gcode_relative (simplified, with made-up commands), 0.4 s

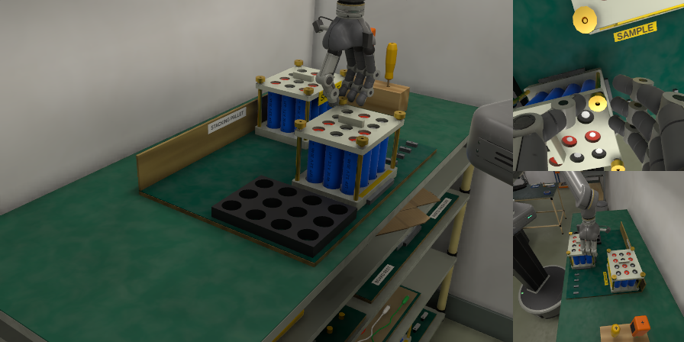R 606 39 174, -1 0 -100, 12 -99 0, 31, tips 0 -29 176, 30 26 178, 0 26 178, -30 26 178. Base. Camera -394 843 623, 77 -45 -45, -50 -87 2

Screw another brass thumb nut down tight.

G91 G1 X1.6 Y0.9 Z-0.3 A0.0 B0.0 C50.6 S31.7
